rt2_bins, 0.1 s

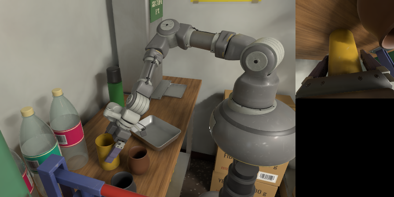R 529 268 71, 47 42 -78, -67 74 0, 94. Camera 147 786 639, 32 -81 -49, -94 -34 -4

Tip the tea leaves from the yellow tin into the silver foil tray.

0 128 128 127 128 128 128 109
